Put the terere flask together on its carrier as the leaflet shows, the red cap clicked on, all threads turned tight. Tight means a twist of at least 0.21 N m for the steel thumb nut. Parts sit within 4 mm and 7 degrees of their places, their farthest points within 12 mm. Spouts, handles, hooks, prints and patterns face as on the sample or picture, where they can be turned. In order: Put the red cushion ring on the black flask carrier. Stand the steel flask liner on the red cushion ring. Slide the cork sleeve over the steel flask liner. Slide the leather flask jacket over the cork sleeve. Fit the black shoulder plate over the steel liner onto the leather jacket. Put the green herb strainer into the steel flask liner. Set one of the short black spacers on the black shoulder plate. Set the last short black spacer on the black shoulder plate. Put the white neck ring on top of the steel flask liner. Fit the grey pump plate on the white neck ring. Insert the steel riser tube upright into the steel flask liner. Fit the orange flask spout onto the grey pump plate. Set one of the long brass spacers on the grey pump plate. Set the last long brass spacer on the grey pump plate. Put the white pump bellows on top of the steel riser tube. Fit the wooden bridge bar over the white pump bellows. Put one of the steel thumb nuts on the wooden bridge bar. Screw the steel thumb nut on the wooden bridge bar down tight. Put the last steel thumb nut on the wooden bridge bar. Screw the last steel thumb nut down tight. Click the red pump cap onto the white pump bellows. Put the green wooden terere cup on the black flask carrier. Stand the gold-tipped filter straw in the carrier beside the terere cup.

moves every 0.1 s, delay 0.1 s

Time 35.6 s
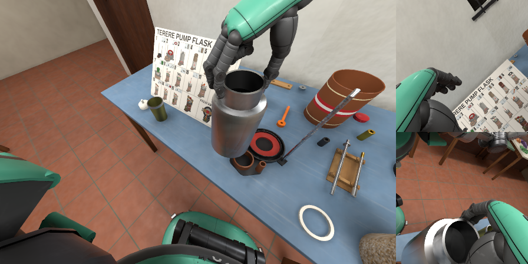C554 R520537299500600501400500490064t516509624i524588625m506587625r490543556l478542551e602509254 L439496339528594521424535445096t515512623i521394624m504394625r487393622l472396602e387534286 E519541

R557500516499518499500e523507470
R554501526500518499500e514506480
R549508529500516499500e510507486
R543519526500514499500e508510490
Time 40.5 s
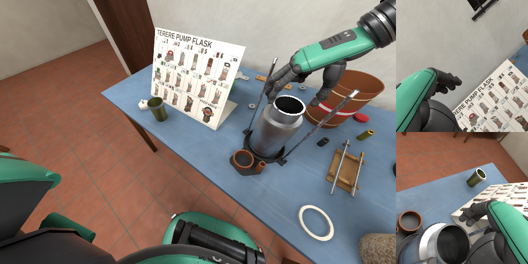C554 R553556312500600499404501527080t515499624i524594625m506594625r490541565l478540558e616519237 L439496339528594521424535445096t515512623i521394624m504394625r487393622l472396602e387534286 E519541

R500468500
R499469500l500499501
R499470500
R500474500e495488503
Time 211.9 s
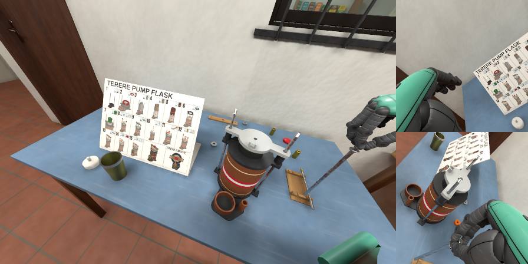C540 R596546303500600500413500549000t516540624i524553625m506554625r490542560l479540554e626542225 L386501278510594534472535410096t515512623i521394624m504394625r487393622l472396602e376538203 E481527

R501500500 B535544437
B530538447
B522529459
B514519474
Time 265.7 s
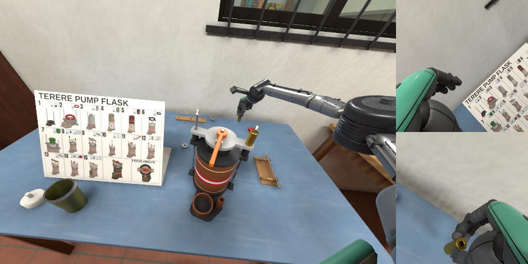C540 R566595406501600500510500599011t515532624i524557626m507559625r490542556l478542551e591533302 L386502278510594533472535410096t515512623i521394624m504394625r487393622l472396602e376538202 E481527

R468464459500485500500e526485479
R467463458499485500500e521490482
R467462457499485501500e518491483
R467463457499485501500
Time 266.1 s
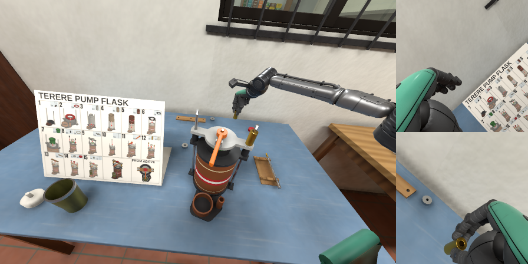C540 R553581390500600501490499600011t515532624i524557626m507559625r490542556l478542551e602527294 L386502278510594534472535410096t515512623i521394624m504394625r487393622l472396602e376538202 E481527

R466462457499485501500
R466463457499484500500
R466463458499484500500
R467463458499485500500
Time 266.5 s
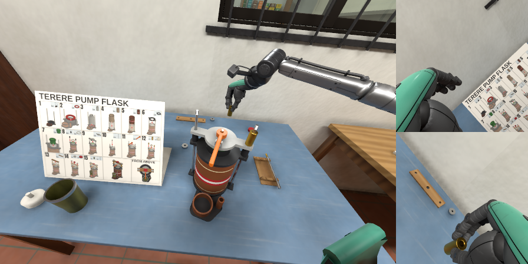C540 R539566372499600501469499595011t515532624i524557626m507559625r490542556l478542551e607525289 L386502278510594533472535410096t515512623i521394624m504394625r487393622l472396602e376538202 E481527

R467463458499485501500e499488497
R467462457499484501500
R466462457499484501500
R466462457499485500500
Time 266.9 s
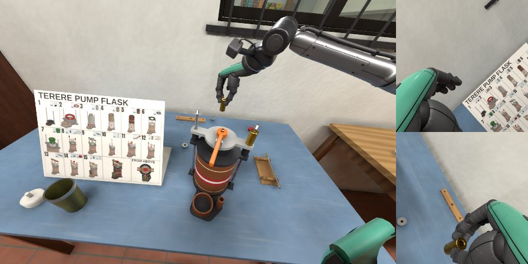C540 R525550355499600501449499586011t515532624i524557626m507559625r490542556l478542551e608520287 L386502278510594533472535410096t515512623i521394624m504394625r487393622l472396602e376538202 E481527

R466463457499485500500
R467463458499485500500e488480504
R468465459499485501500
R474477466500488501500
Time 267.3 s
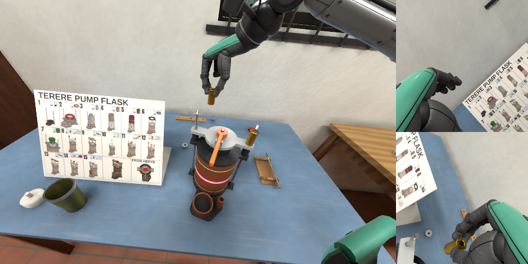C540 R511535337499600500432499573011t515532624i524557626m507559625r490542556l478542551e603513289 L386502278510594533472535410096t515512623i521394624m504394625r487393622l472396602e376538202 E481527

R483499478500492501500
R492510490499496500500
hold
R500502500
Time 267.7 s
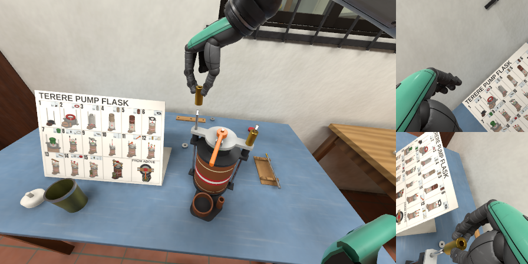C540 R503532327499600500423499564011t515532624i524557626m507559625r490542556l478542551e601511290 L386502278510594533472535410096t515512623i521394624m504394625r487393622l472396602e376538202 E481527

hold
hold
R500505500500500501500
R500510500501500502500
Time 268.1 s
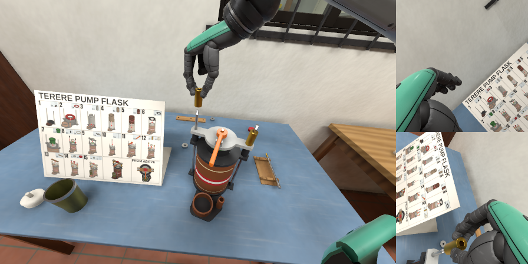C540 R503532327499600499423500564011t515532624i524557626m507559625r490542556l478542551e601511290 L386502278510594534472535410096t515512623i521394624m504394625r487393622l472396602e376538202 E481527

R500511500
R500509500
hold
hold
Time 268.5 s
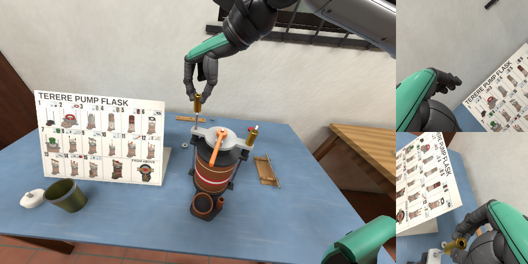C540 R503537327497600500423498564011t515532624i524557626m507559625r490542556l478542551e602513290 L386502278510594533472535410096t515512623i521394624m504394625r487393622l472396602e376538202 E481527

hold
hold
hold
R500510499t503517494r500501500
R500520499
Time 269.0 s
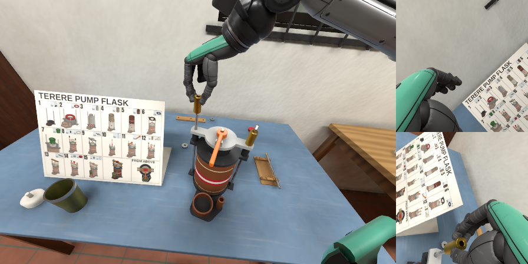C540 R503537327497600500423498564011t515532624i524557626m507559625r490542556l478542551e602513290 L386502278510594533472535410096t515512623i521394624m504394625r487393622l472396602e376538202 E481527

R500528500
R500529500500500501500e504507498
R500524500
R500516499
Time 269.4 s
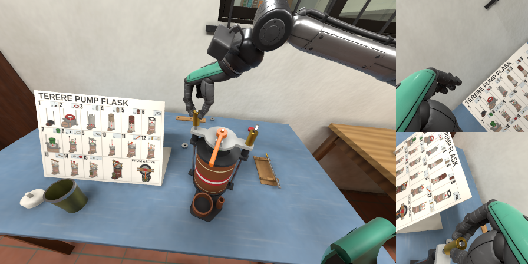C540 R503549327496600500423497564011t515532624i524557626m507559625r490543556l478542551e604517289 L386502278510594533472535410096t515512623i521394624m504394625r487393622l472396602e376538202 E481527

R500509499
hold
hold
Rt502513496i499494497m499494497
Rt501504499i500498499m500498499
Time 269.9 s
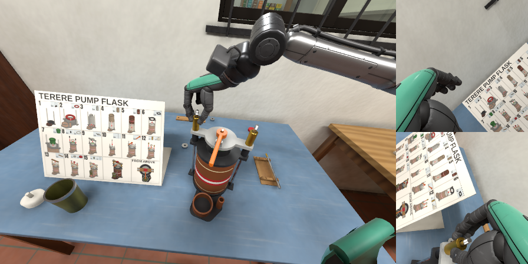C540 R503552327496600500423497564011t515532624i524556626m507559625r490543556l478542551e605518289 L386502278510594533472535410096t515512623i521394624m504394625r487393622l472396602e376538202 E481527

Rt500499500i500501500m500501500
Rt500499500i500501500m500501500
Rt500499500i499502500m500502500
Rt500498500i500503500m500502500
Rt500495500i500507500m500506500r500499501l500499501
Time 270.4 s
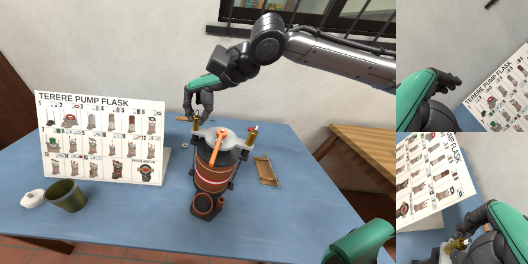C540 R503552327496600500423497564015t515530624i524558626m506561625r490543556l478542551e605518289 L386502278510594533472535410096t515512623i521394624m504394625r487393622l472396602e376538202 E481527

Rt500493500i500511500m500507500r500499502
Rt500496500i500508500m500506500r500498506l501498505
Rr500499504l501499503
R500498500r500498504l501499505
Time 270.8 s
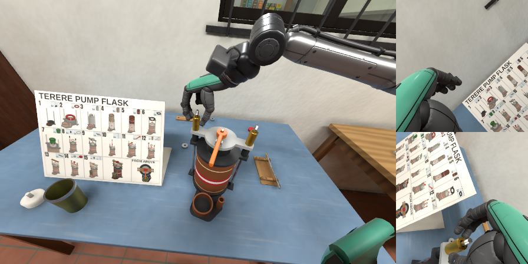C540 R503552327496600500423497564030t515524624i523568626m506568625r490541559l478540553e605518289 L386502278510594533472535410096t515512623i521394624m504394625r487393622l472396602e376538202 E481527

R500492500r500498503l501499504
R500484500r500499503l500500504
R500477500l500500502
R500474500r500501501
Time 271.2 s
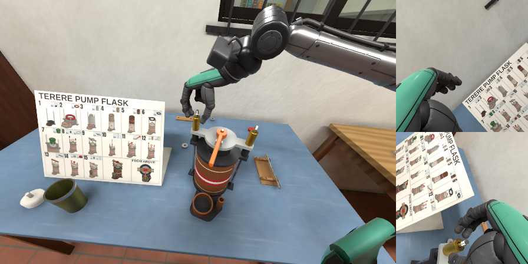C540 R503549327496600500423497564031t515524624i524569626m506569625r490539564l479539559e605517289 L386502278510594533472535410096t515512623i521394624m504394625r487393622l472396602e376538202 E481527

R500476499r500501501
R500480500r500501501
R500488500r500500501
Rr500500501
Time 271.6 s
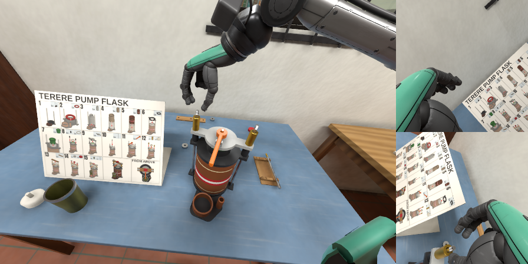C540 R503539327496600500423497564031t515524624i524569626m506569625r490540565l478539559e603515290 L386502278510594534472535410096t515512623i521394624m504394625r487393622l472396602e376538202 E481527

hold
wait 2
Li501500500r500508501l500501501
Li502500500m501500500r500538496l502520507
Li502500500m502500500r502562471l505552498
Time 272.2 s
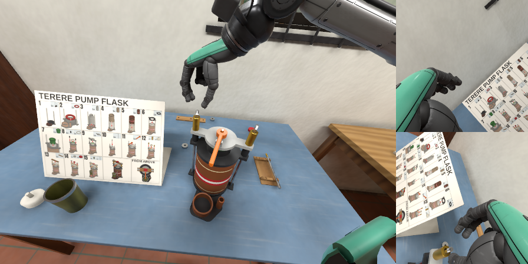C540 R503538327496600500423497564031t515524624i524569626m506569625r490540566l478539559e603514290 L386502278510594533472535410096t515512623i521394624m504394625r488395622l472396602e376538202 E481527

Lr502552450l507562471
Lr503524452l505539452
Lr501504474l502512463
Ll500499484
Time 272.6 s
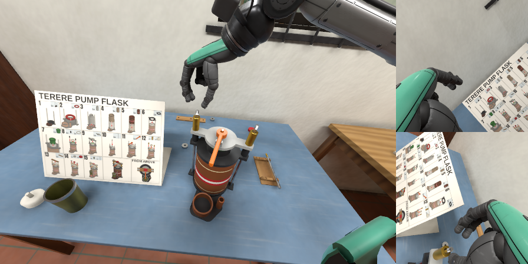C540 R503538327496600500423497564031t515524624i524569626m506569625r490540566l478539559e603514290 L386502278510594533472535410096t515512623i523394624m506394625r490460575l479462577e376538202 E481527

Lr500500498l501500497
R505497500501500501500 L500505501499501500500t500495501i500509501m500506500r500500499l500499498
R513492501 L499514503498502501500t500489501i500514501m500511500
R525485503503500503500 L498528507497505502500t500489501i501513500m500512500
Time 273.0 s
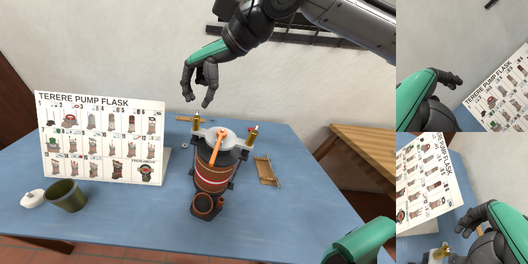C540 R504538327496600500423497564031t515524624i524569626m506569625r490540566l478539559e603515289 L386503279510594533472535410096t515511623i523397625m506395625r490460566l479461561e376539202 E481527

R537477505504499504500 L497543510496507502500t500488500i501504500m500512500
R546472506505499505500 L497554513495509502500t500495500i500504500m500505500
R550470507505499505500 L496558513494510503500i500501500m501500500
R552469507505499505500 L496560514493510503500t500493500i500506500m500503500r500500499l501500499
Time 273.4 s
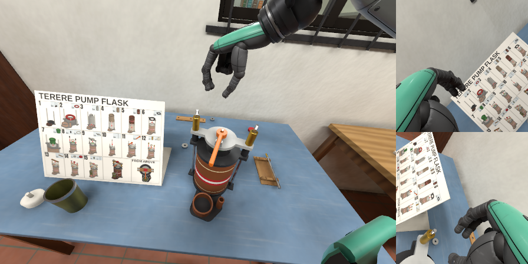C540 R517529329490599506423489563031t515524624i524569626m506569625r490540566l478539559e612520282 L385519282511596527463529412072t515497624i524409625m506410625r490460566l478461560e377548202 E481527

R552469507505499505500 L496560514493510504500t500498500i500501500m500503500r499500500l501500500
R552469507505499506500 L497559514494510504500t500493500i500503500m500504500r500500499l500500499
R551469507504499506500 L497559514494510504500t500501500i500499500m500501500r500500501l500501500
R550470506504499505500 L497559515494510504500t500502500m500499500
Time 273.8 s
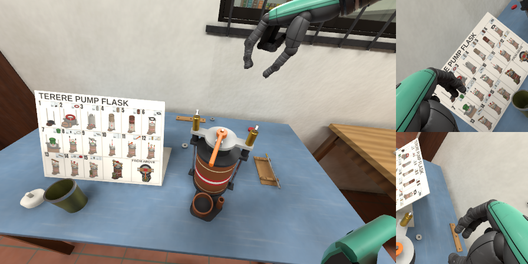C540 R539516332482597513423477560031t515524624i524569626m506569625r490540566l478539559e619527272 L383545288509598517448519416065t515493624i524413625m506412625r490460566l479461560e380560204 E481527

R549471506505499505500 L496559515494510504500i500498500m500499500
R542475505504499504500 L497559515495510505500
R531482504503499503500 L497559514495510505500
R517490503 L497558514495509504500
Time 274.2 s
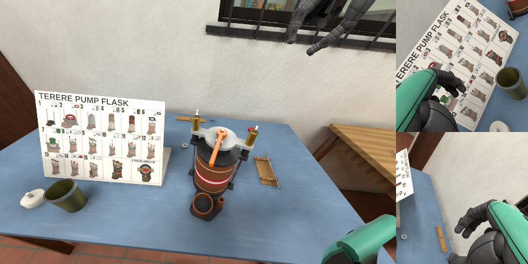C540 R559504335474595519425468557031t515524624i524569626m506569625r490540566l478539559e622529268 L382571293505600507435509424068t515494624i524412625m506412625r490460566l479461560e382567206 E481527

R507496501501500500500 L497556513495508504500
L498548509497506503500
L499536505499504502500
R500499500 L500522501
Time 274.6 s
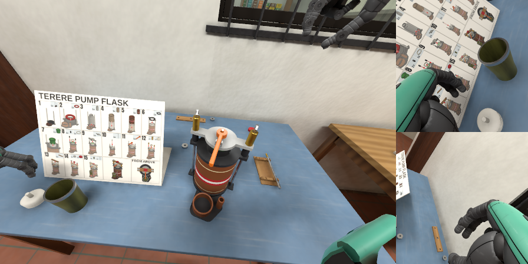C540 R563502336473594521425466556031t515524624i524569626m506569625r490540566l478539559e622529267 L381594298501600500426500432068t515495624i524412625m506412625r490460566l479461560e385572210 E481527

hold
L500501500
hold
hold
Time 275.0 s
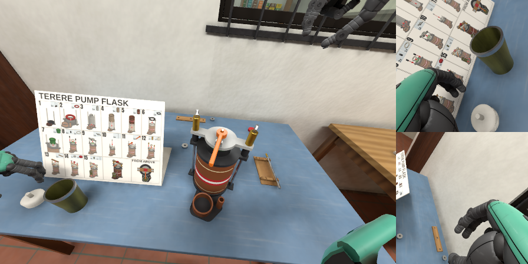C540 R563501336473594521425466556031t515524624i524569626m506569625r490540566l478539559e622529268 L381600298500600500425499433068t515495624i524412625m506412625r490460566l479461560e386573210 E481527

L500508498
L500517497499500500500
L501521498
L501520499
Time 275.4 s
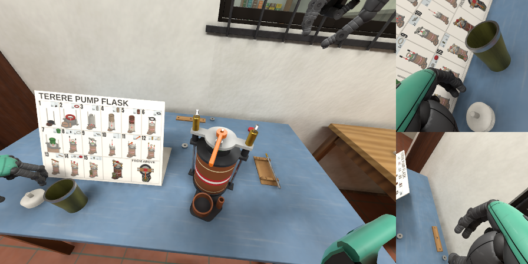C540 R563501336473594521425466556031t515524624i524569626m506569625r490540566l478539559e622529268 L381604298500600499425499433068t515495624i524412625m506412625r490460566l479461560e387574209 E481527

L500518500
L500516500
L500516500
L500514500
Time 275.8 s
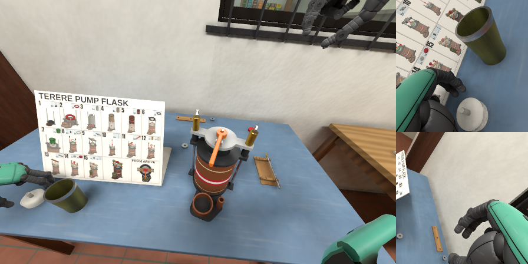C540 R563501336473594521425466556031t515524624i524569626m506569625r490540566l478539559e622529268 L381612297500600499425499433068t515495624i524412625m506412625r490460566l479461560e388576208 E481527

L500508500
hold
hold
hold
hold
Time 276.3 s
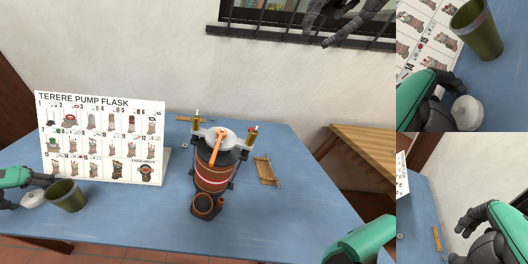C540 R563501336473594521425466556031t515524624i524569626m506569625r490540566l478539559e622529268 L381615297500600499425499433068t515495624i524412625m506412625r490460566l479461560e389578208 E481527

Lt500497500i500503500m500503500
Lt500495500i500505500m500505500
Lt500495500i500505500m500505500
Lt500495500i500505500m500505500
Lt500496500i500505500m500505500
Lt500496500i500505500m500505500
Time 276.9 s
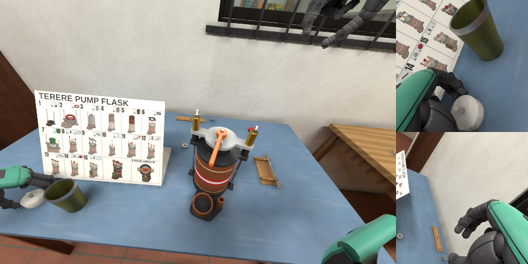C540 R563501336473594521425466556031t515524624i524569626m506569625r490540566l478539559e622529268 L381615297500600499425499433055t515489624i524418625m506418625r490460566l479461560e389578208 E481527

Lt500496500i500505500m500505500
Lt500496500i500505500m500505500
Lt500496500i500505500m500505500
Lt500501500i499500500m500502500
Lt500495499i500502499m500502499r500500499l500499499
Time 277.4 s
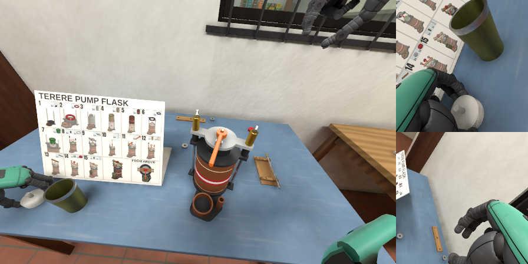C540 R563501336473594521425466556031t515524624i524569626m506569625r490540566l478539559e622529268 L381615297500600499425499433046t515485625i524424625m506425626r490460566l479461560e389578208 E481527

Lt500488498i500504499m500504498r500500497l501499498
Lt501484498i500507499m500506498l501500497
Lr500500497l501500497
L500498500t501485498i499508499m500507498r500500497
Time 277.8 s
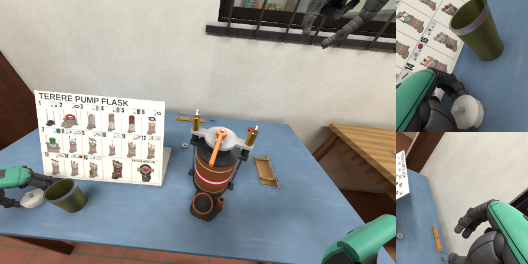C540 R563501336473594521425466556031t515524624i524569626m506569625r490540566l478539559e622529268 L381615297500600499425499433044t515484624i524424625m506425625r490460564l479461558e389578208 E481527

L500490500r500500497l501500498
L500481500r500500497l500500498
L500476500
L500477500m500507499r500499497l500500498
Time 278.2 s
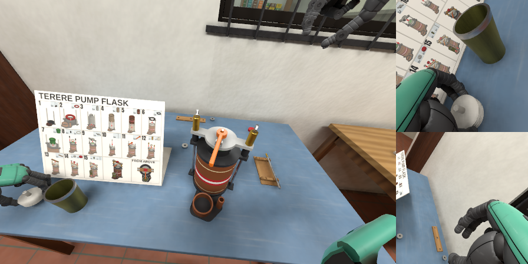C540 R563501336473594521425466556031t515524624i524569626m506569625r490540566l478539559e622529268 L381611297500600499425499433044t515484624i524425625m506425625r490460561l479461555e388577208 E481527

L500486499
Lr500499498l500499498
L500499500
hold
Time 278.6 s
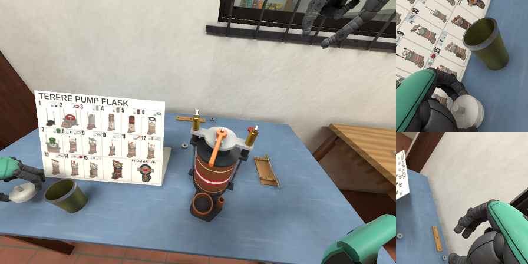C540 R563501336473594521425466556031t515524624i524569626m506569625r490540566l478539559e622529268 L381605297499600499425499433044t515484624i524425625m506425625r490459557l478460552e387575208 E481527

L501498500r500499499l500499499
L504490500
L508478501
L514462502r499499499l500499500
L519450503
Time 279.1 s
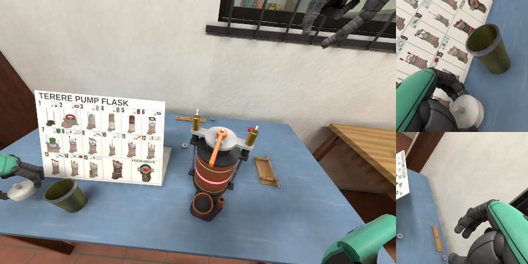C540 R563501336473594521425466556031t515524624i524569626m506569625r490540566l478539559e622529268 L382601298500600499425499433044t515484624i524425625m506425625r490458557l478459551e387574209 E481527

L521443503
L522441503500501500500
L522440503
L522440503e492474520
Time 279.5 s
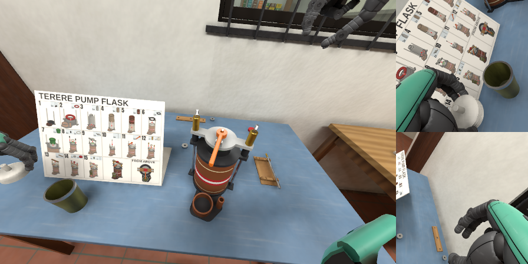C540 R563501336473594521425466556031t515524624i524569626m506569625r490540566l478539559e622529268 L391578299499600499425499434044t515484624i524425625m506425625r490458556l478458551e384568215 E481527

L523439503e491468518
L523440503e493465519
L525442503501501499500e496465520
L529444504e498464520
